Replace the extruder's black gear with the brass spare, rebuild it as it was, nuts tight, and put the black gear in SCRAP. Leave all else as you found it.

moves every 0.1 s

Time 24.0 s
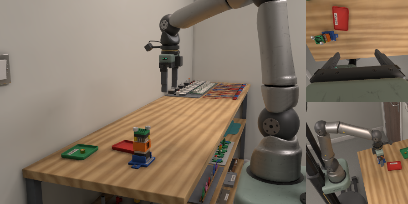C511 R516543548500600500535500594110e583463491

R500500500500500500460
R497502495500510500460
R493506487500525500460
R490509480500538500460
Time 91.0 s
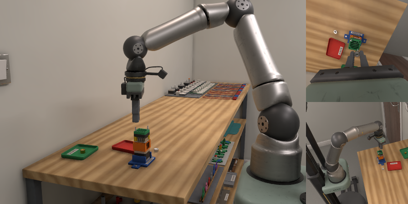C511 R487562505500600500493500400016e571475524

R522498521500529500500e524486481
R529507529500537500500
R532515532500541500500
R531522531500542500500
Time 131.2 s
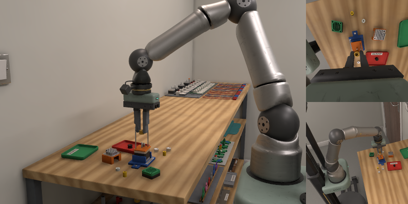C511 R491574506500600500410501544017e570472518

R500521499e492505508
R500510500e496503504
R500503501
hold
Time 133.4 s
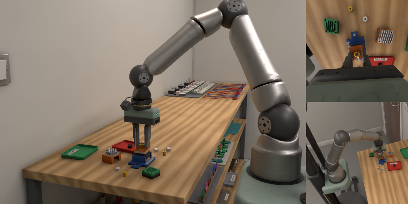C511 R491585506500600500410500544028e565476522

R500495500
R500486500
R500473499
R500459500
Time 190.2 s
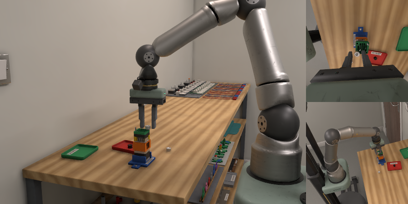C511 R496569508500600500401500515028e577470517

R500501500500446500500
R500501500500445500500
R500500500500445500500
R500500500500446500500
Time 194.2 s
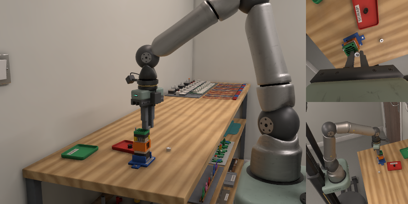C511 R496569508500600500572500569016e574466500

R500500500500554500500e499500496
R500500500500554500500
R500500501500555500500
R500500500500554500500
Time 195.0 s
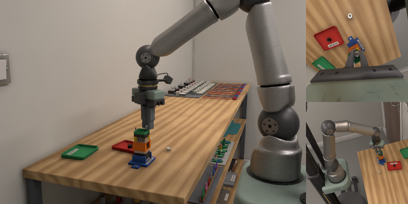C511 R496569508500600500561500421016e573465496

R500500500500554500500
R500500500500553500512
R500500500500536500500
R500500500500514500500
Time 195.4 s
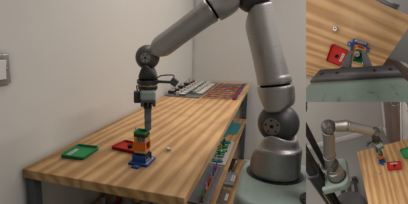C511 R496569508500600500503500400028e573465494

hold
R500500500500498500500
R500500500500481500500e501500505
R500500500500459500500
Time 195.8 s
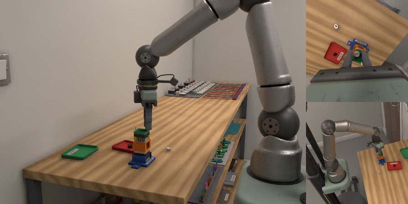C511 R496569508500600500523500403028e573465495

R500500501500448500500
R500500500500446500500
R500500500500445500500
R500500500500445500500
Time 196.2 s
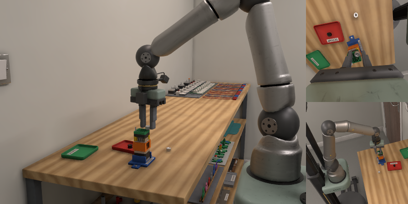C511 R496569509500600500587500452028e574465496

R500500500500446500500
R500500500500446500500e501501508
R500501500500445500500
R500500500500445500500
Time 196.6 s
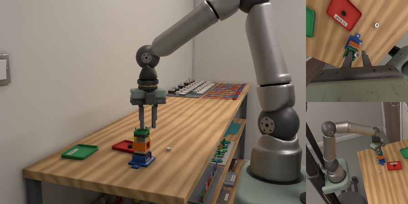C511 R496570509500600500595500532028e574466499

R500500499500445500500
R500500500500446500500
R500500501500446500500
R500500500501447500500e501502510
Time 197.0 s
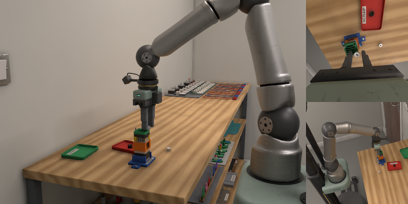C511 R496569509500600500540500592028e575466501

R500500500500464500500
R500500500500486500500
hold
hold
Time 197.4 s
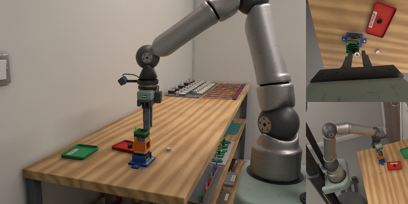C511 R496569508500600500518500598028e575466503

R500500501500501500471
hold
hold
hold
R500500500500501500500
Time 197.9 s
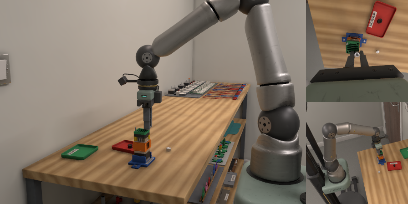C511 R496569508500600500519500598016e575466503

R500500500500519500500
R500500500500541500500
R500501501500552500500
R500501501500554500500
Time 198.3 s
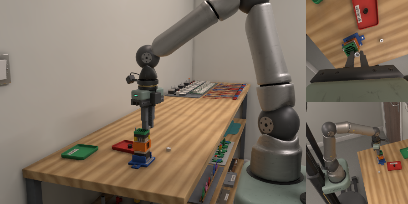C511 R496569508500600500572500569016e574466500

R500501500500554500500
R500501500500554500500
R500500500500555500500
R500500501500555500500
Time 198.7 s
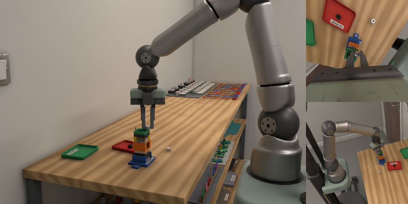C511 R496570508500600500600500493016e574466497

R500500501500554500500e500501499
R500500500500555500500
R500500500500555500500
R500500500500554500500
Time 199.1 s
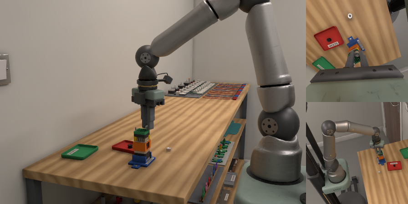C511 R496570508500600500561500421016e573466496

R500500500500554500500
R500500500500553501512
R500500501500536501500
R500500500500514500500
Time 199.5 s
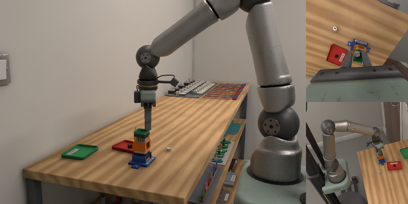C511 R496570509500600500503500400028e573465494

hold
R500500500500498500500
R500500500500481500500
R500500500500459500500
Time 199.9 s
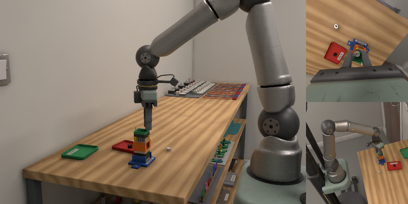C511 R496570508500600500523500403028e573466494

R500500500500448500500
R500500500500446500500e501500507
R500500500500445500500
R500500501500445500500
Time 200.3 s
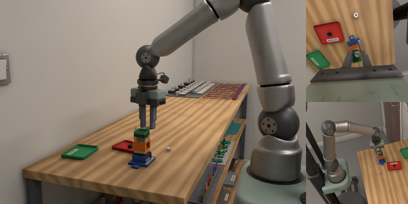C511 R496570509500600500588500452028e574465497

R500500499500446500500
R500500500500446500500
R500500500500445500500
R500500500500446500500
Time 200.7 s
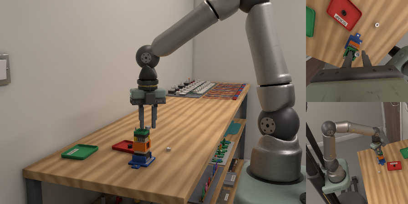C511 R496570508499600500595501533028e574466498

R500500500501446500500e501501509
R500500500501445500500
R500500501500446500500
R500500500500446499500
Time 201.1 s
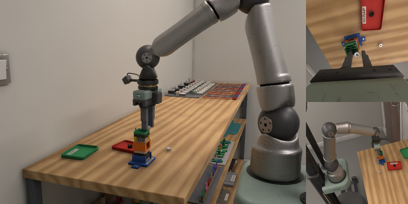C511 R496570509500600500540500592028e575466501

R500500500500445499500
R500500500500445500500e503503511
R500500500500446500500
R500500500500446500500
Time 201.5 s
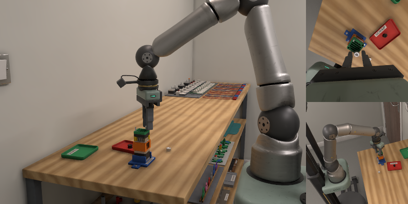C511 R496569509500600500458500591028e575467506

R500500500500445500500e503504517
R501500500500445500500
R500500500500446500500
R500500499500446500500e502509526
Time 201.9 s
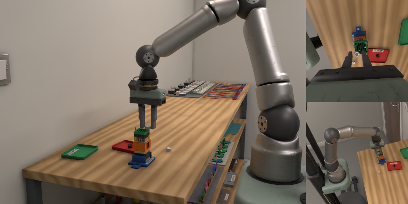C511 R496569508500600500404500529028e576469514

R500500500500446500500
R500500501500446500500
R500500500500446500500
R500500500500446500500
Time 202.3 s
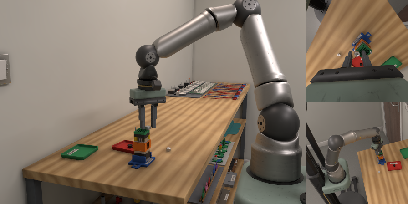C511 R496569509500600500414500449028e577475528

R500500500500446500500e499523536
R499500500500446500500
R499500500500446500500
R500500499500446500500
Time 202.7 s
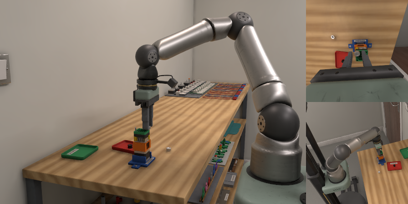C511 R496569508500600500481500402028e576486543

R501500500500446500500
R500500500500447500500
R500501500500464500500
R500501500500486500500
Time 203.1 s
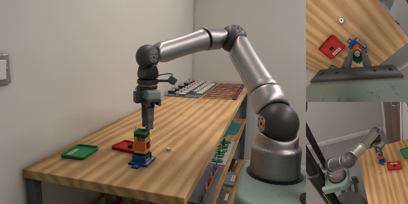C511 R496569509499600500542500409028e574497553

hold
hold
R500500500500501500472
hold
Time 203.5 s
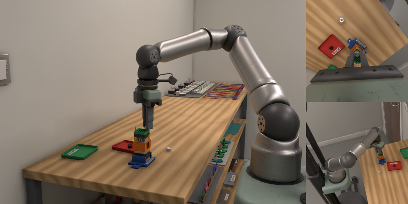C511 R496569508500600500543500410017e574497553

hold
hold
R500500500500501500500
R500501500500519500500
R500502500500541500500
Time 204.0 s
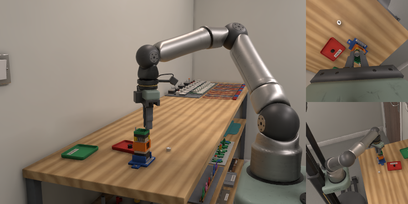C511 R496569508500600500523500403017e574495552

R500503500500552500500
R500504500500554500500
R500505500500555500500
R500506500500555500500
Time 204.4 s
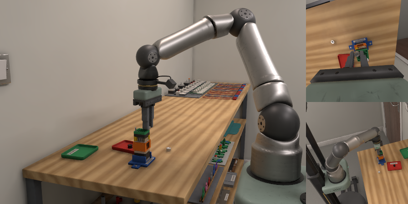C511 R496570508499600500444500417017e577483539

R500506500500555499500
R500506500500555499500
R500506500500555500500
R500506500500556500500
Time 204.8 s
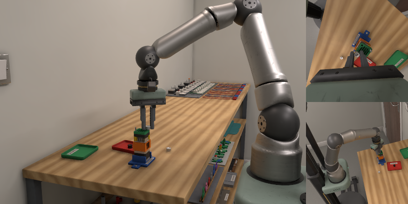C511 R496570508500600500401500486017e577474525

R500505500500556500500e496488473
R500504500500555500500
R500504500500556500500
R500503500500556500500
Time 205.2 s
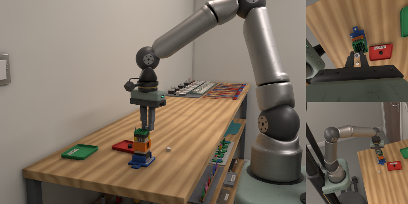C511 R496571508500600500423500564017e575469512

R500503500500555500500
R500503500500556500500
R500503500500556500500
R500503500500556500500e497499492
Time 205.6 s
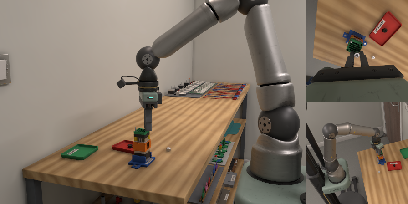C511 R496571508500600500496500600017e574467504

R500503500500556500500
R500503500500555500500
R499503500500556500500
R499503501500556500500
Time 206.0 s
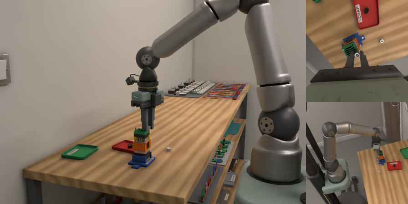C511 R496571508500600500572500570017e574466500

R500503500500556500500
R500503501500556500500
R499503501500556500500
R500503501500556500500
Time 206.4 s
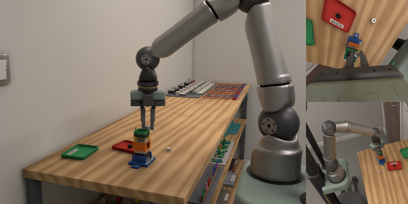C511 R496571508500600500600500493017e573466497

R500503501500555500500
R500503501500555500500e498501500
R500503501500556499500
R500503501500556499500
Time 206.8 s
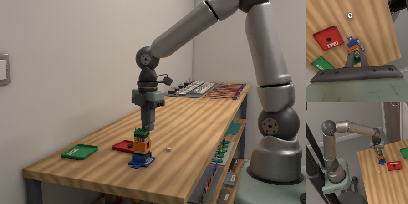C511 R496571508500600500562500422017e573466496

R500503500500556500500
R500503501500554500500
R500503500500537500500
R500503500500515500500
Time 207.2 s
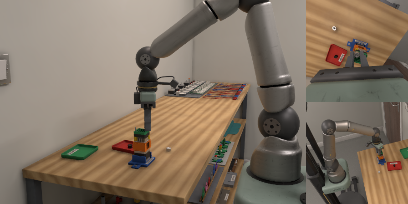C511 R496571508499600500504500400017e572466494

hold
hold
R501503500500500499512
hold
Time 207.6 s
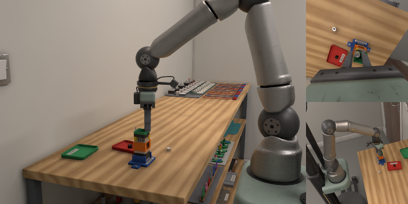C511 R496571509500600500502500400028e572466494

hold
hold
R500499499500499500500
R501488499500497500500
R501477501500488500500
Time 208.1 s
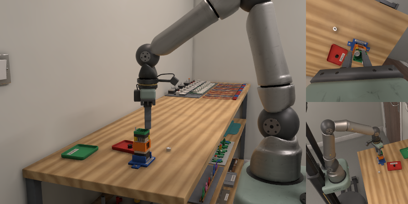C511 R496567509500600500506500400028e574465494

R503473504501470500500
R506478508500456499500
R511490513500453499500
R514505518500452500500
